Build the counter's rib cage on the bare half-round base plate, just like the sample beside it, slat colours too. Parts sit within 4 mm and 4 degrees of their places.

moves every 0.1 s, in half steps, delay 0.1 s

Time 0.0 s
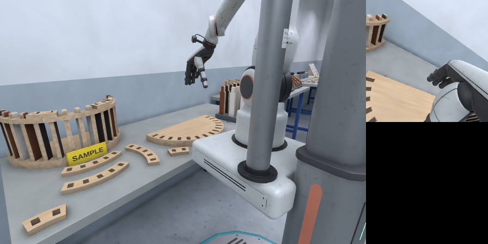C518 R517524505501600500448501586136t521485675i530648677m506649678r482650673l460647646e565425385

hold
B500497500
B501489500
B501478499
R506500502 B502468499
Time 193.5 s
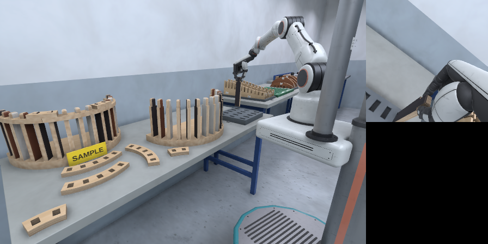C518 R611533636500600501427499569007t521547676i523586678m509564590r486561580l469560572e637458513

R454486463500474500500
R445496458498468499500
R440500454498464499500
R440500454500464500500
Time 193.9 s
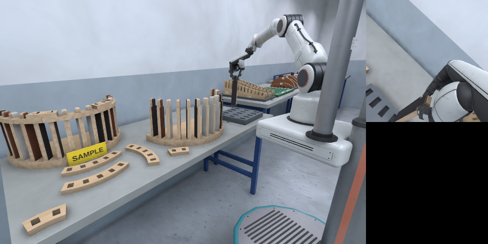C518 R600531629500600500415500552007t521547676i523586678m509564590r486561580l469560572e635457511

R438500453500464500500
R438498453497464501500
R438498453497464501500
R440500454499464502500
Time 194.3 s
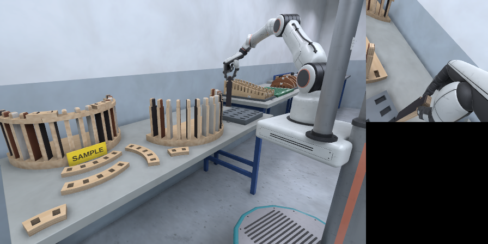C518 R587531619500600501404500527007t521547676i523586678m509564590r486561580l469560572e630456511

R440500454499464502500
R440500454498464499500
R438500453498464499500
R438500453497464501500
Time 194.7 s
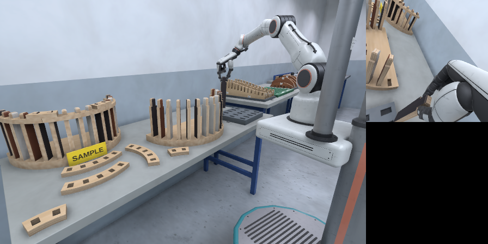C518 R574531609501600501400501499007t521547676i523586678m509564590r486561580l469560572e625457511

R440500456497464501500
R440500454498464499500
R438500453498464499500
R438498453499464502500
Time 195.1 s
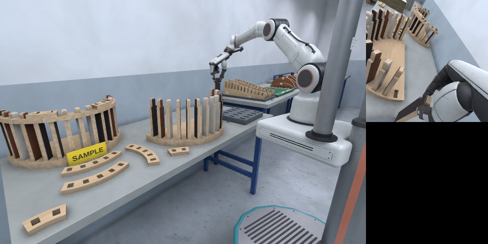C518 R560532599501600501404501472007t521547676i523586678m509564590r486561580l469560572e618461513

R440500454497464501500
R444500455498466499500t503521493i503479492
R447502459498470499500
R455500466497474501500
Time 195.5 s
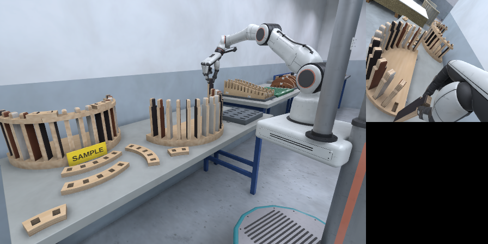C518 R547532590500600501415501447007t522547676i522586678m509564590r486561580l469560572e610466514

R469500475497480501500t503522493i504478492
R483498483500488500500t503523492i504477492
R495498492
R500498496
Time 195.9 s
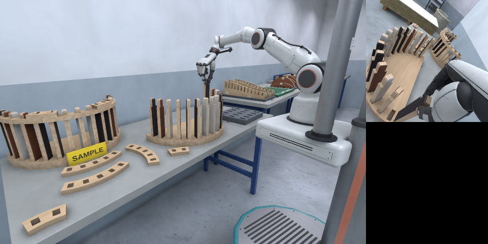C518 R541532586500600501422501437007t522547676i523586678m509564590r486561580l469560572e605470515

R501498498497500501500
hold
hold
R507500494
